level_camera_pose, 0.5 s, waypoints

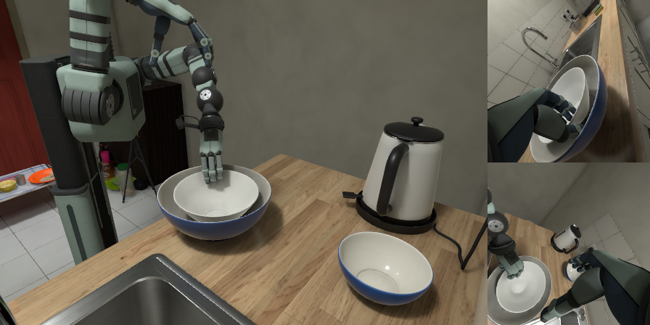R -115 73 582, 0 100 0, 100 0 8, 81, tips 13 -10 103, 18 89 104, 3 90 105, -11 90 102. L -85 356 662, 4 99 -16, -9 16 98, 18, tips 13 -20 105, 18 -52 106, 4 -49 104, -11 -49 102. Camera 443, 0 43 90, 100 0 0
R471518395500600500600500508081t500500500i500500500m500500500r500500500 L479589415504599484491516598018t500500500i500500500m500500500r500500500

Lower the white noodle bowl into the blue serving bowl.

L478585417504599484491516598032t498506498i500492499m500489501r500489500
